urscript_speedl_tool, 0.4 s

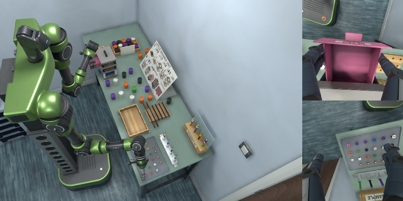R 33 1490 434, 0 100 0, -29 0 96, 126, tips 0 -75 146, 12 74 147, -12 74 147. L -397 1473 1290, -10 99 -4, -42 0 91, 106, tips 0 61 146, 12 -62 147, -12 -62 147. Base. Camera 1669, 6 84 53, 100 -7 0

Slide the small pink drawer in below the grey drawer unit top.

speedl(in_tool([0.000, 0.001, 0.000, 0.00, 0.00, 0.00]), a=5) # right
rq_move(0) # right
set_thumb([0.000, 0.000, 0.000]) # right
set_index([0.000, 0.000, 0.000]) # right
set_middle([0.000, 0.000, 0.000]) # right
speedl(in_tool([-0.063, 0.001, 0.000, 0.00, 0.00, 0.00]), a=5) # left
rq_move(71) # left
set_thumb([0.000, 0.000, 0.000]) # left
set_index([0.000, 0.000, 0.000]) # left
set_middle([0.000, 0.000, 0.000]) # left
set_base([0.000, 0.000, 0.000])
